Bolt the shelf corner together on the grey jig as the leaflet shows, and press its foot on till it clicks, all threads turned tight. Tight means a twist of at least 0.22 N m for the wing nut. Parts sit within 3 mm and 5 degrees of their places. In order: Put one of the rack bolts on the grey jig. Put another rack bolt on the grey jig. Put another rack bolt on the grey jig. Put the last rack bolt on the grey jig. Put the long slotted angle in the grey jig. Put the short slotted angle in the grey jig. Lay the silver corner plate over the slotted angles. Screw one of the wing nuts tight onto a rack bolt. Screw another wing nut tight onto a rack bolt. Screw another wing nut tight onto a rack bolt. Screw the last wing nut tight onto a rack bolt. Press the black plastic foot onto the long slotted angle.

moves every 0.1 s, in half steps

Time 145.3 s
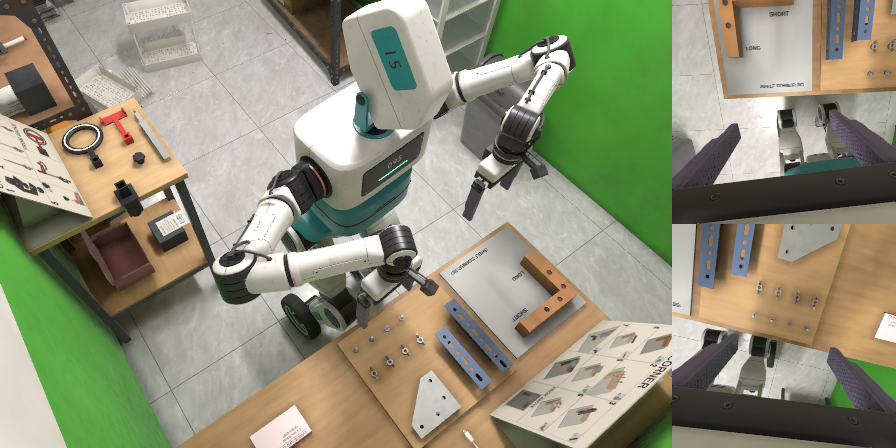C558 R533769370500600500425500434128e459715361 L596754432500600500425500434128e632700496

hold
B500500496
B500500485
B500500470
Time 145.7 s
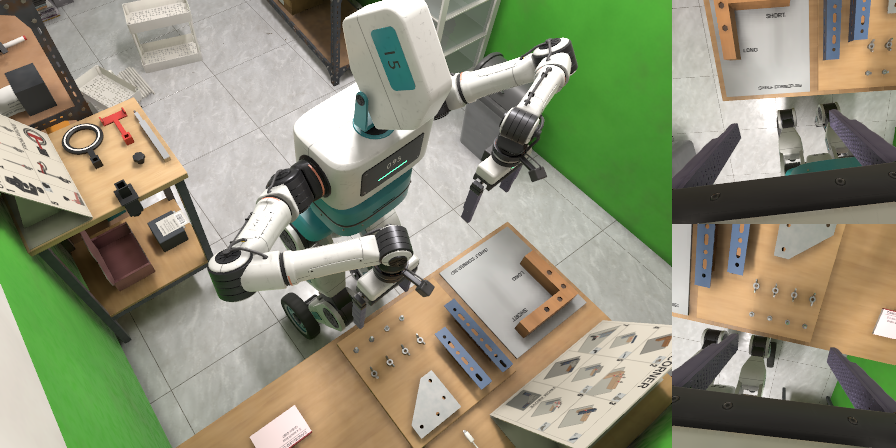C558 R529769370500600500423500437128e457715362 L594754429500600500423500437128e632700494

L498500498 B500500456
R498500500 B500500445
R498500500 B500500437
R498500500 B500500431
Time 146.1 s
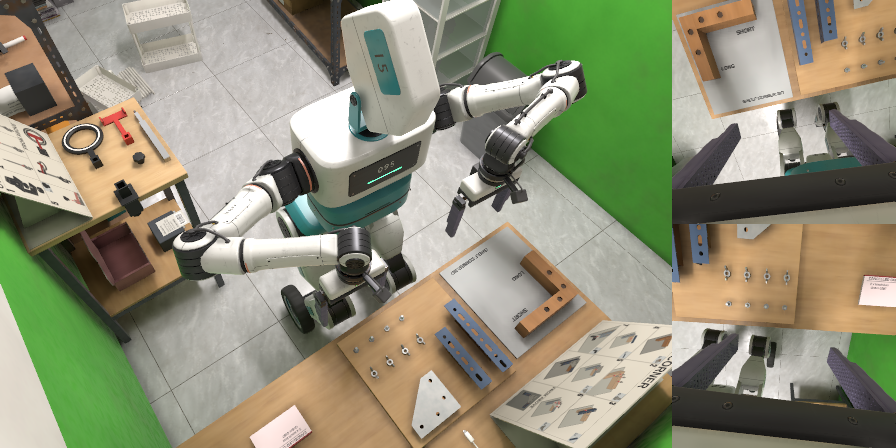C558 R510769369500600500413500451128e439715373 L584754416500600500413500451128e633700475

R498500500 B500500429
B500500431
B500500436
L500500500 B500500443
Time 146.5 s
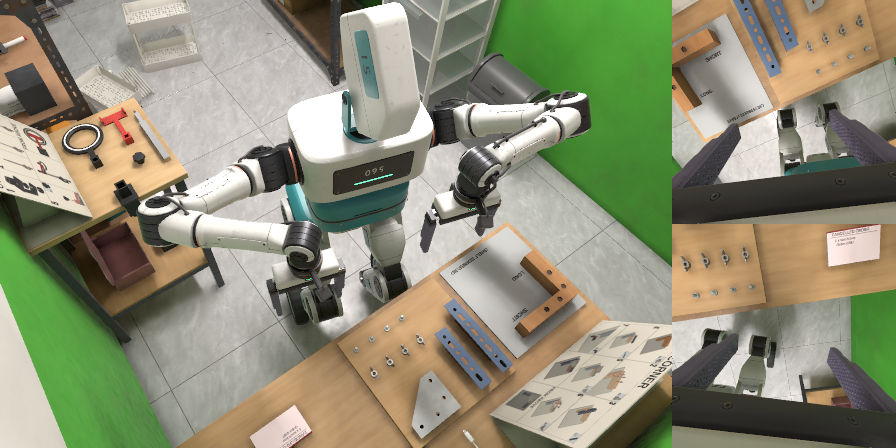C558 R487769373500600500405500470128e418715392 L570754403500600500405500470128e629700451

B500500453
B500500466
R502500500 B500500480
L502500500
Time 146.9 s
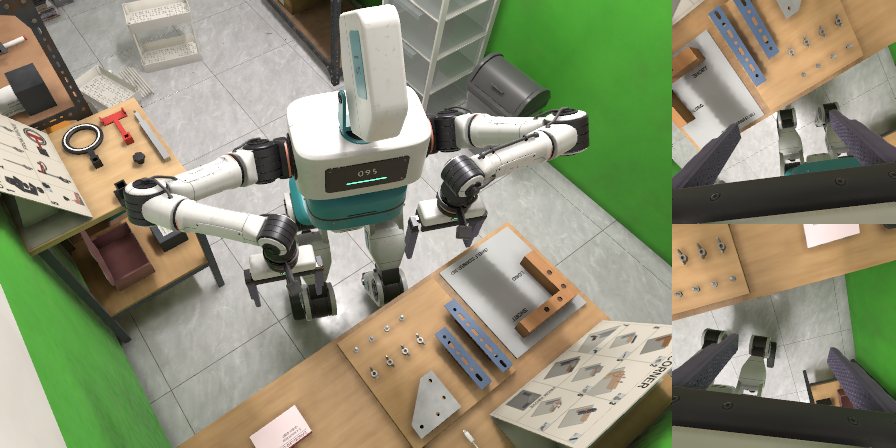C558 R478769376500600500402500479128e409715403 L563754399500600500402500479128e625700438

R502500498 L502500502
R502500498 L502500502
hold
hold
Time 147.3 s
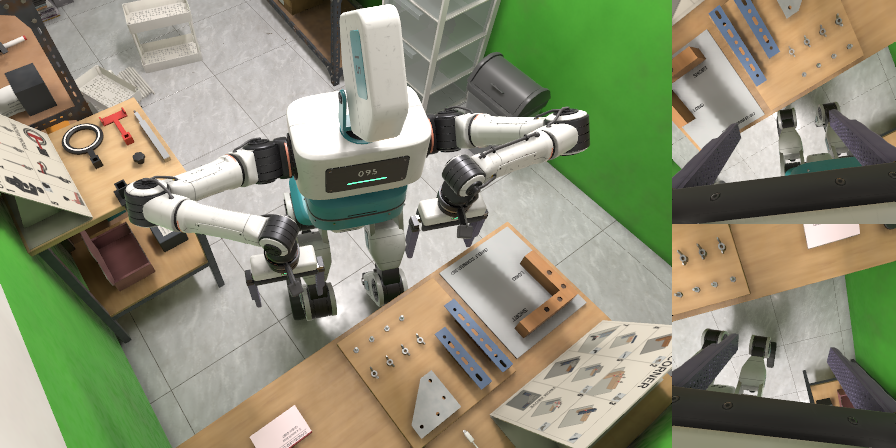C558 R478769375500600500402500479128e409715403 L563754399500600500402500479128e626700438

R490496500 L498510496500500500460
R480490500 L494522492500498500460
R462482498 L486542486500496500460
R444476496 L480560480500494500500
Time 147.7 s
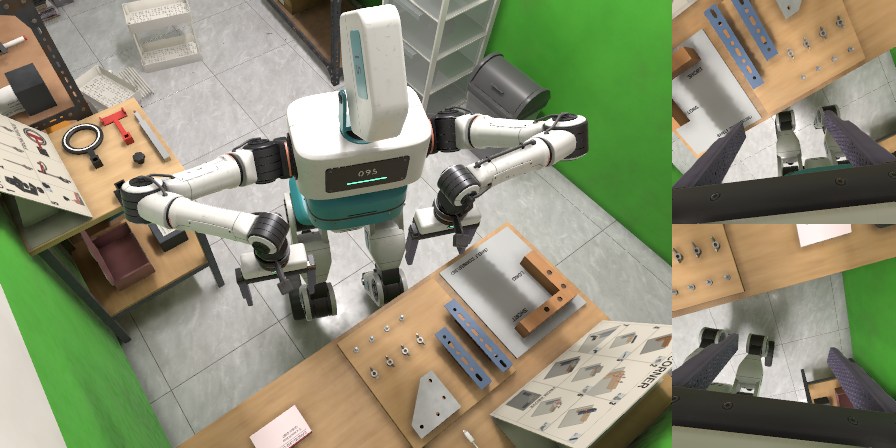C558 R472766375500600500402500478128e406716405 L561761397500600500403500477103e625701436

R428470494 L476576476500492500460
R420466496 L474586472500492500460e482520466
R418464496 L472590470500492500460
R418464496 L472588468498492500470
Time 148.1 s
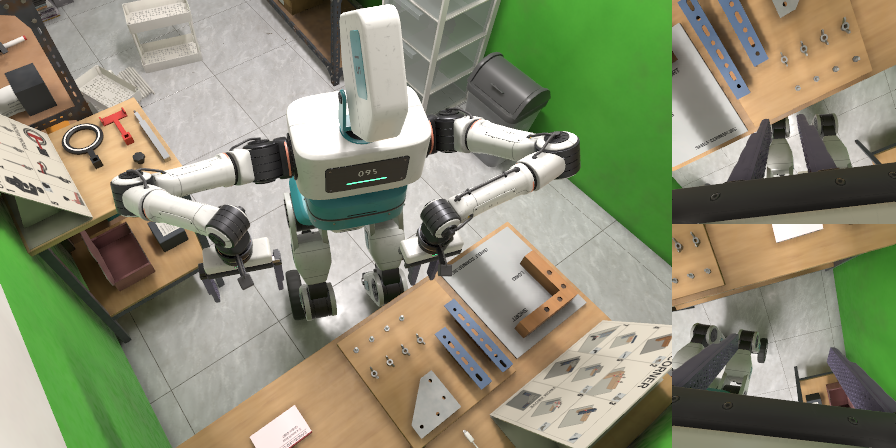C558 R455758374501600500402501478128e398721412 L555780391501600501404501471028e621706428

R426468496e478506532 L474588468498492502500
R438474496e484490534 L476588472498492502500
R456480498e490486528 L480584476498494500500
R472488500e494488518 L482578482498494500500
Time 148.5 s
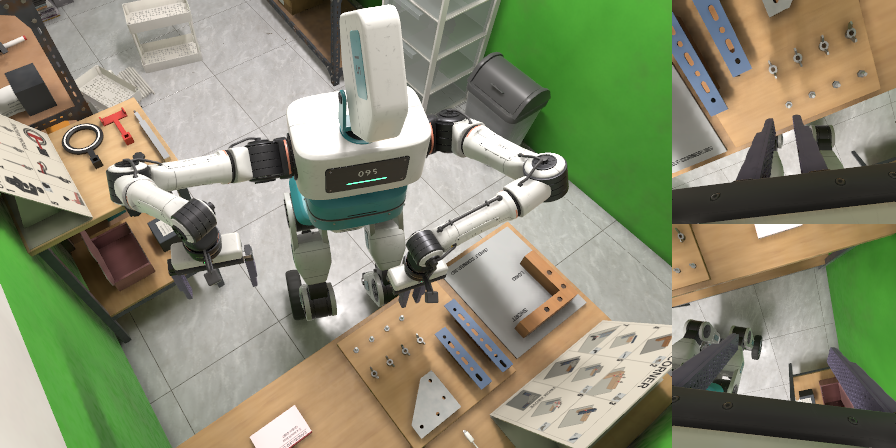C558 R443753373501600500402501478128e394721419 L550799385501600500406501466026e615714419

R486496500e498492510 L488568488
L496556494
L500538498
L500520500
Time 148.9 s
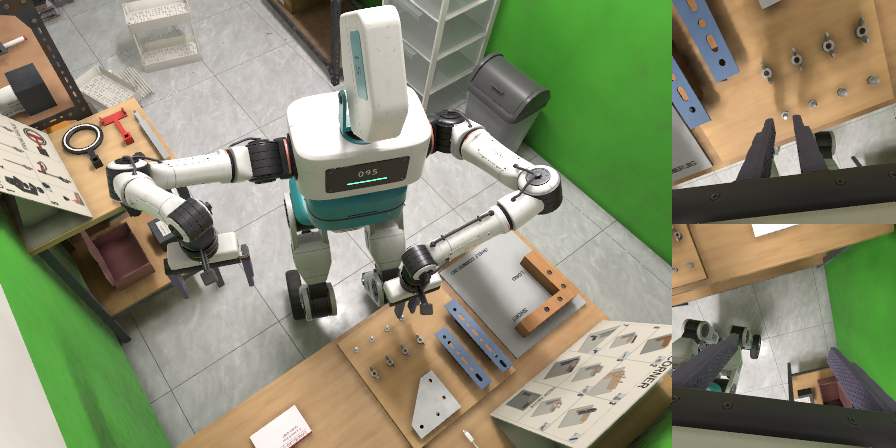C558 R441753373500600500402500479128e394720421 L549810384500600500407500464026e613720416

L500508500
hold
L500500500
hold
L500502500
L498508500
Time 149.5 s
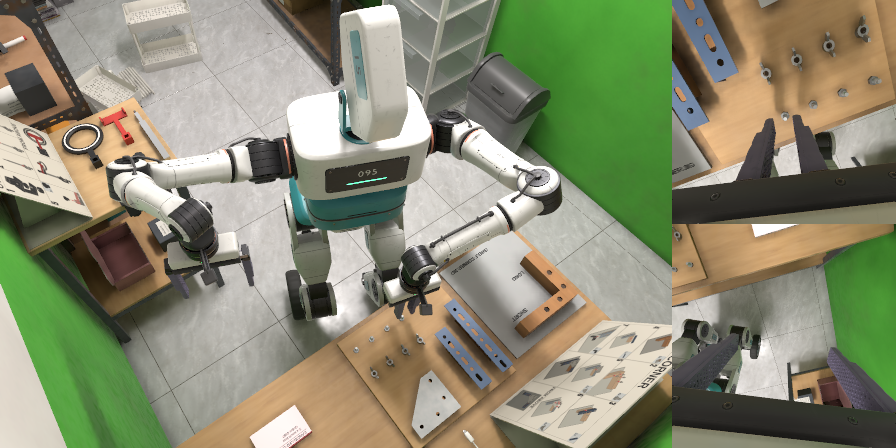C558 R441753373500600500402500479128e394720421 L549811384500600500407500465026e614721415

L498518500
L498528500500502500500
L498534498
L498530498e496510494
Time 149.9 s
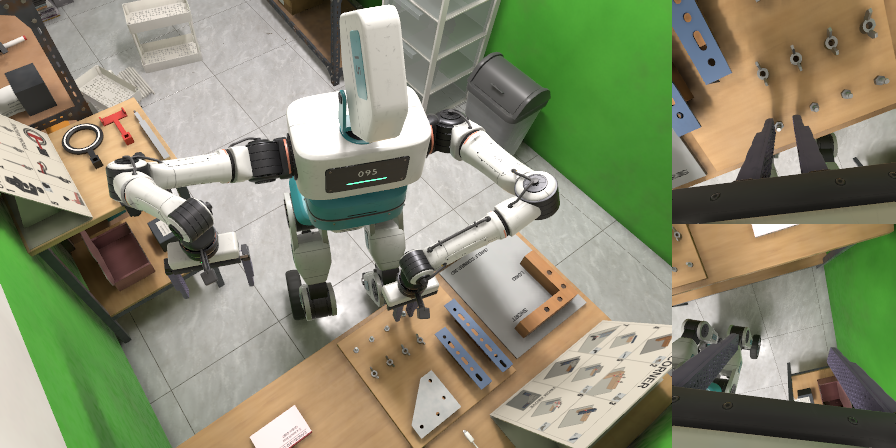C558 R442753373500600500402500479128e394720421 L549816383500600500406500465026e613724414

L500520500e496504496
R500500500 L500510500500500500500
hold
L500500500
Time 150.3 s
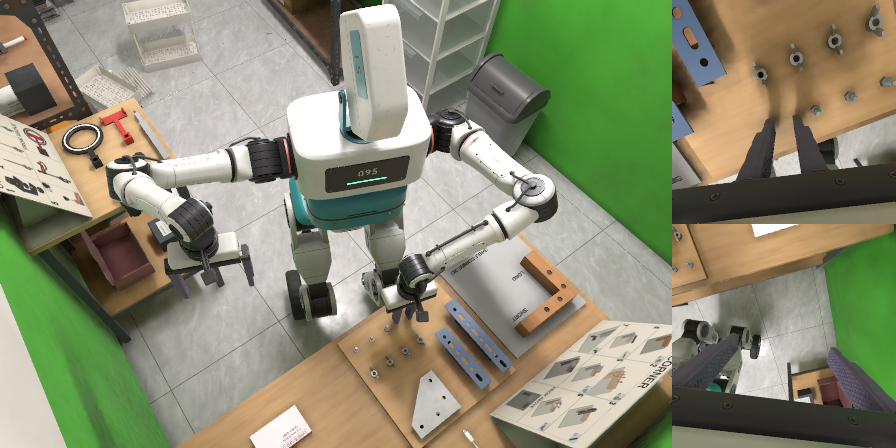C558 R442753373500600500402500479128e394719421 L549819383500600500406500465026e612724413

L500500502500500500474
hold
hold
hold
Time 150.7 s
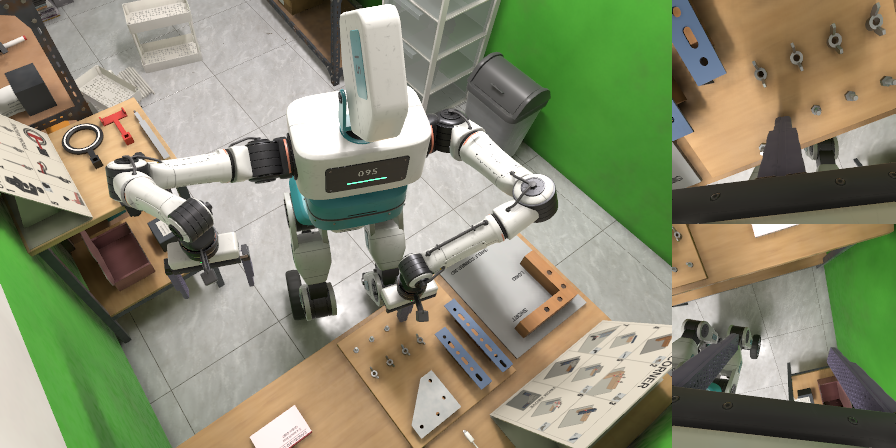C558 R442753373500600500402500479128e394719421 L549819384500600500406500465000e612724413

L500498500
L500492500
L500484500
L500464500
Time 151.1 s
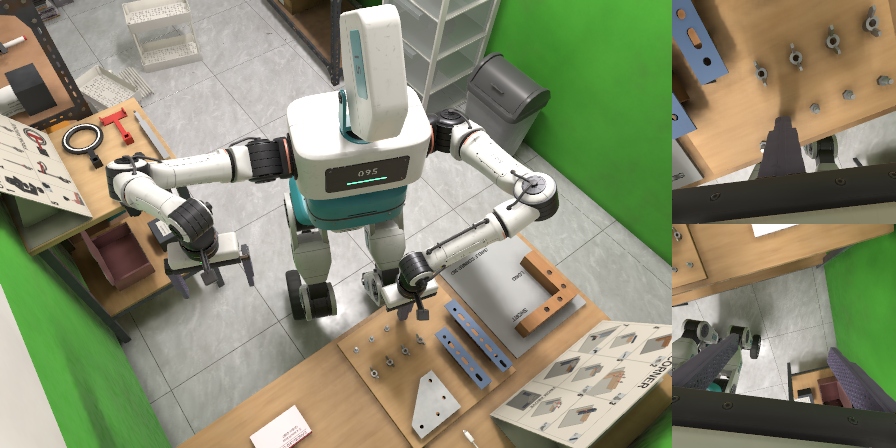C558 R442753373500600500402500479128e394719421 L549816384500600500406500465000e612724414

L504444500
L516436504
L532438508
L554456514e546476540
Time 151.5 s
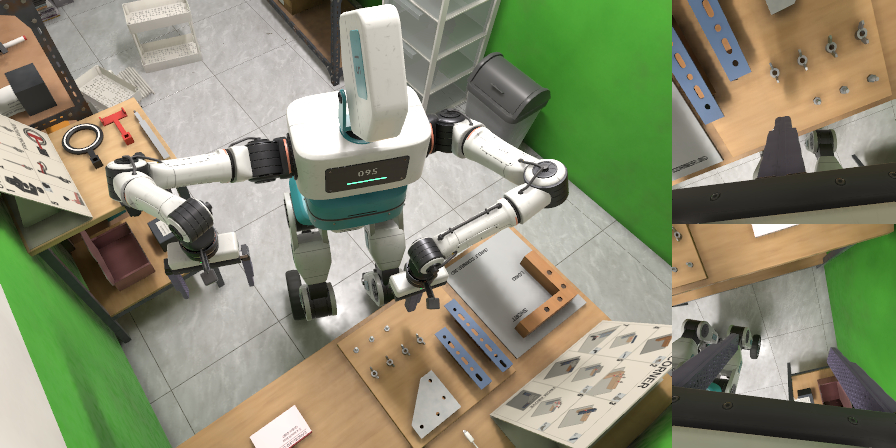C558 R442753373500600500402500479128e394719421 L554803385500600499406500465000e617718418

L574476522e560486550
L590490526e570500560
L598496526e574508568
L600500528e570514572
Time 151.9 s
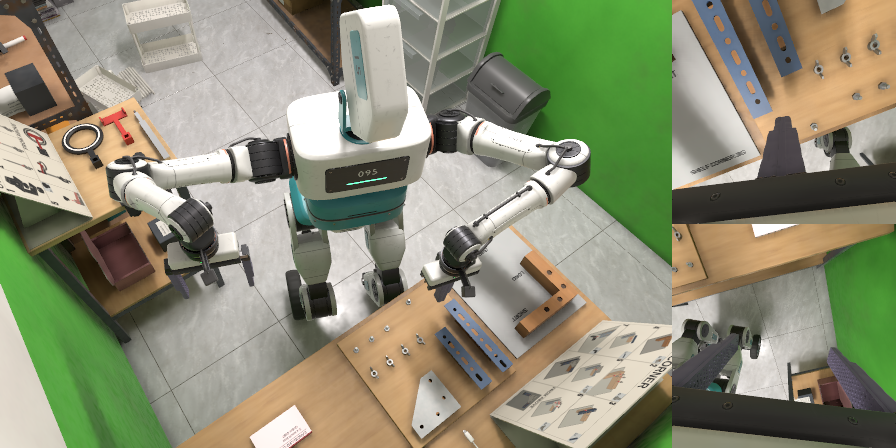C558 R442753373500600500402500479128e394720421 L574801390500600499406499465000e632717432

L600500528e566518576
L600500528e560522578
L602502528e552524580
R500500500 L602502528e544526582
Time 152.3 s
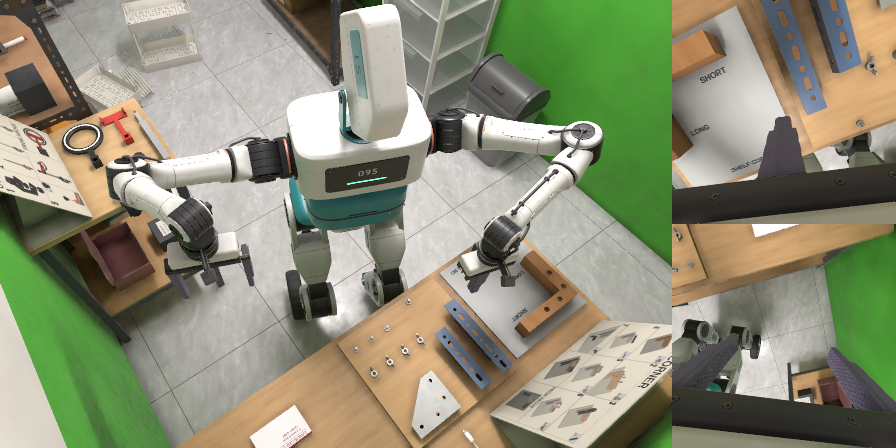C558 R442753373500600500402500479128e394719421 L596801397499600500406499465000e645722450

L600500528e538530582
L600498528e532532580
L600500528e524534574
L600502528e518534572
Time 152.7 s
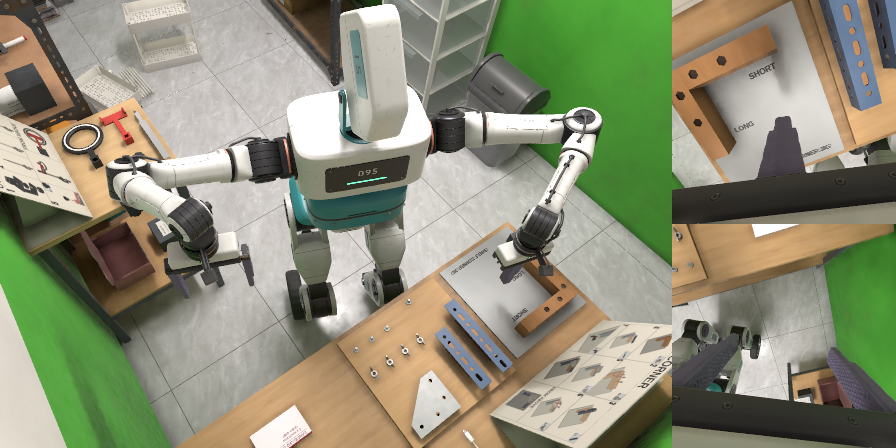C558 R442753373500600500402500479128e394719421 L618801403499600500406499465000e653730468

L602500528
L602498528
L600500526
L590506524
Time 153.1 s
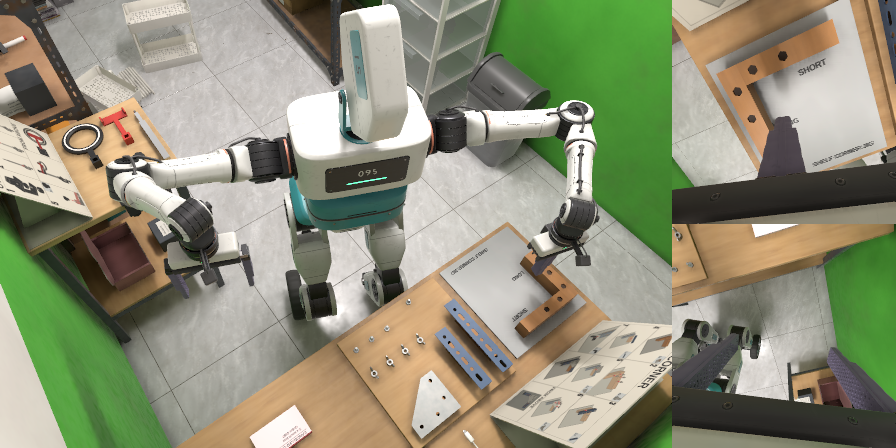C558 R442753373500600500402500479128e394719421 L640801409499600500406499465000e655738482

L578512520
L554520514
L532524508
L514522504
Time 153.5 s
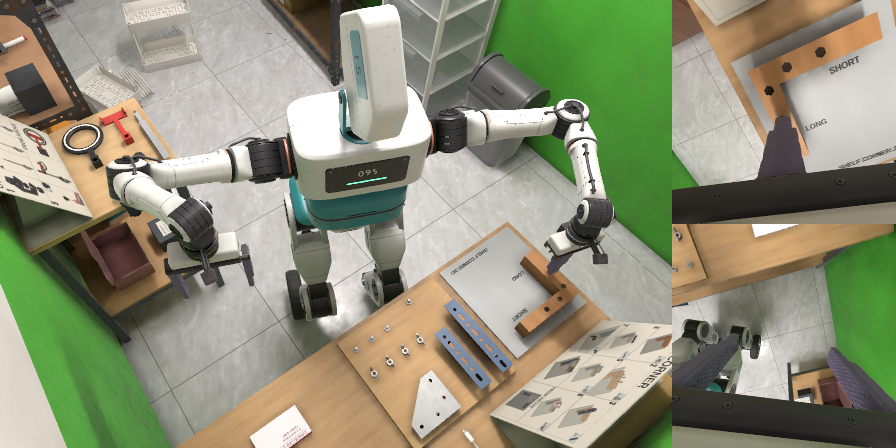C558 R442753373500600500402500479128e394719421 L650806412500600500406500465000e654741487

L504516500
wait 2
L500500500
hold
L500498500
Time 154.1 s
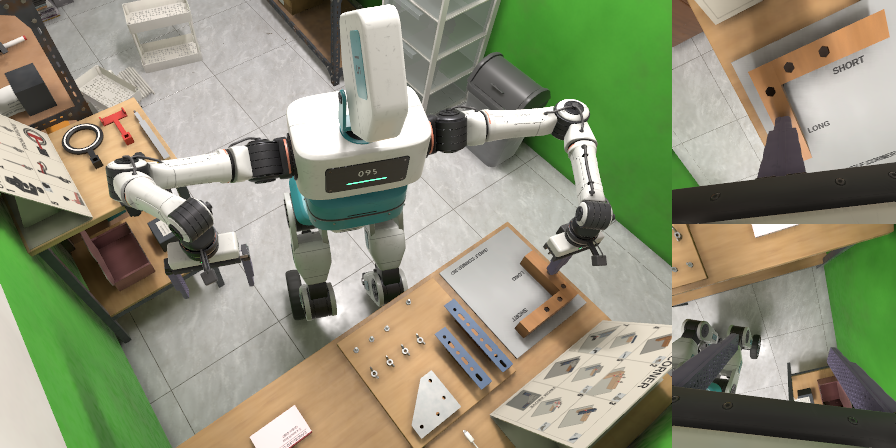C558 R442753373500600500402500479128e394719421 L650807412500600500406500465000e654742487

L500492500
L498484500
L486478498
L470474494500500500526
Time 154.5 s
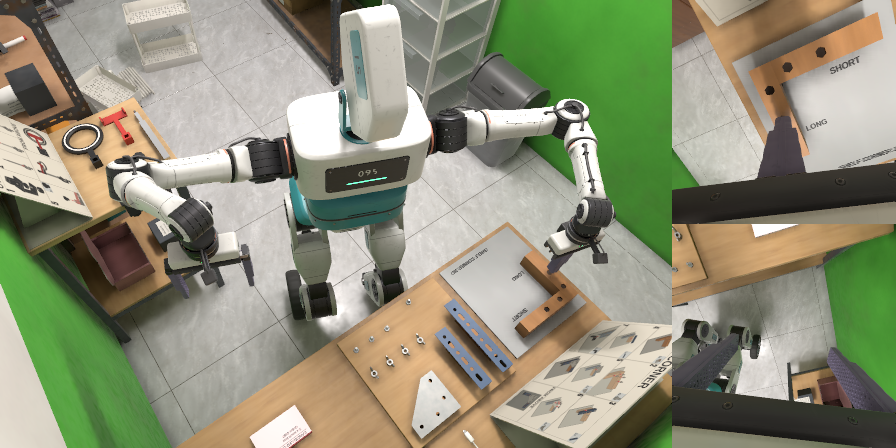C558 R442753373500600500402500479128e394719421 L649804412500600500406500465000e654741487

L446478490
L424484486
L410492484e500474466
L404498484e498468458
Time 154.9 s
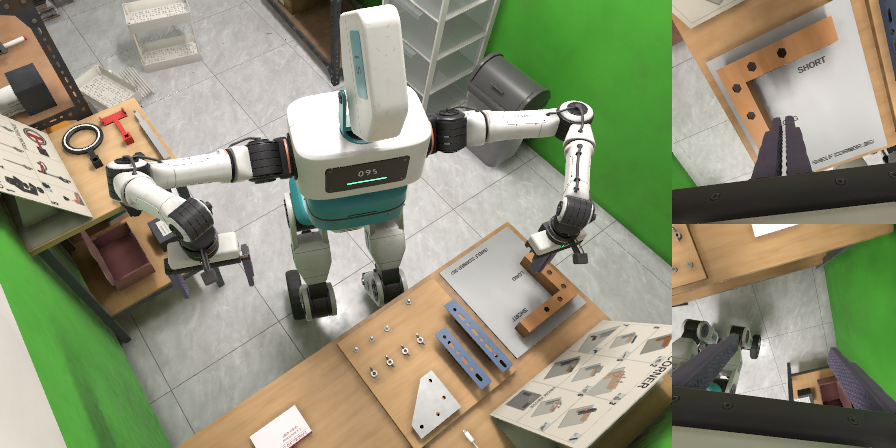C558 R442753373500600500402500478128e394719421 L634800409501600500406501465017e655737481

L400500484e494464448
L398500482e490464438
L398500482e486464434
L398500482500498502500e482464430
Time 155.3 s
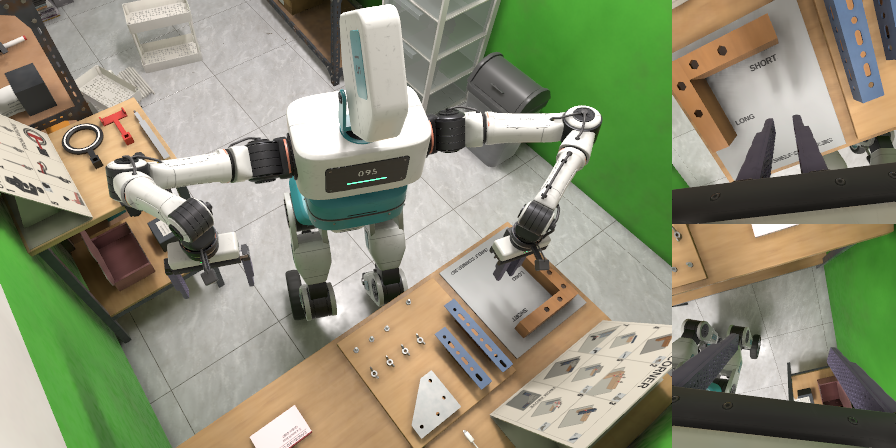C558 R442753373500600500402500479128e394719421 L611800405501600500406501465026e652729468

L400500482e474464424
L398500482e468468420
L398500482e462470420
L398500482e452470418
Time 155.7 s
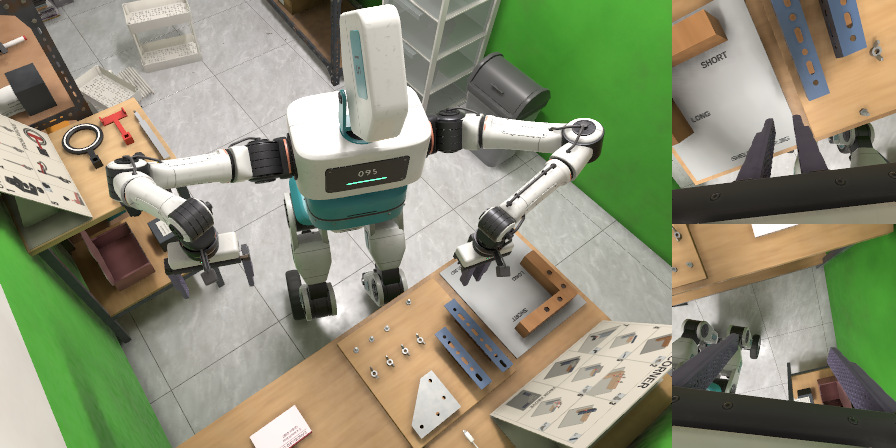C558 R442753373500600500402500479128e394719421 L589800402501600500407501464026e645721450

L398500480e446470420
L398500480e442476424
L402502482e436482428
L406504484e434486434
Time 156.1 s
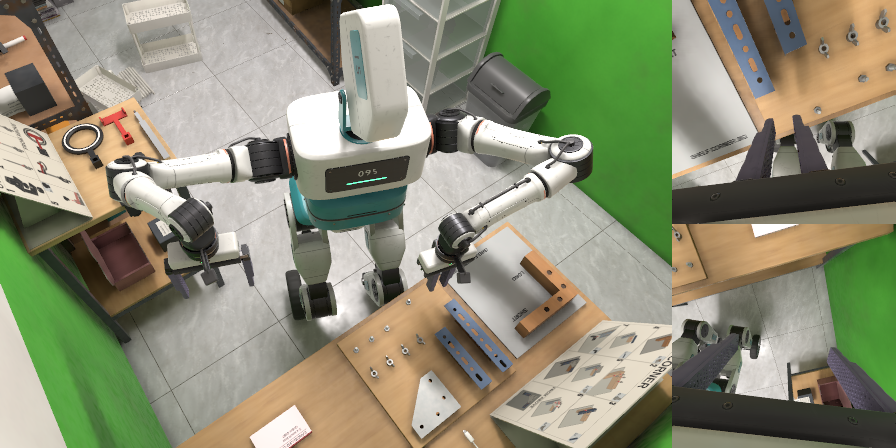C558 R442753373500600500402500479128e394719421 L567801398501600500407501464026e631716432

L422516486e442496446
L442530488
L466538492
L486542496
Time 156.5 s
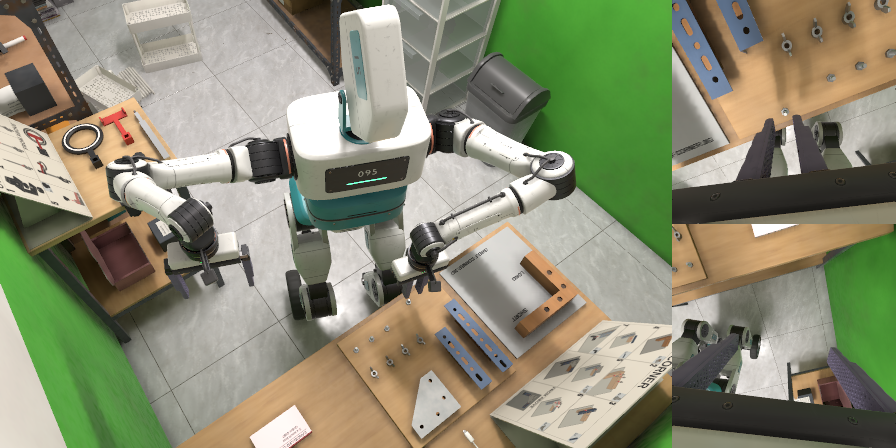C558 R441753373500600500402500479128e394719421 L554806395501600501407501464026e620717421

L496534498
L500522500500498502500
L500510500
hold
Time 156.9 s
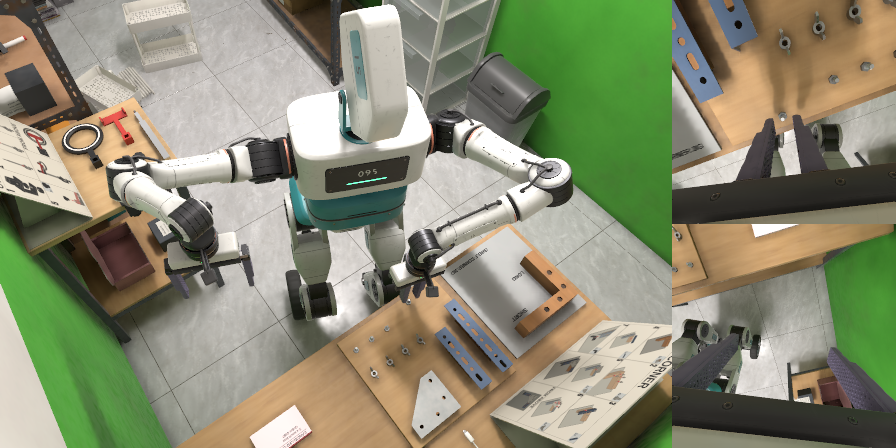C558 R442753373500600500402500479128e394719421 L554812395500600500407500463026e620719420

hold
L502508500500502500500
L504516500
L504524500500502500500
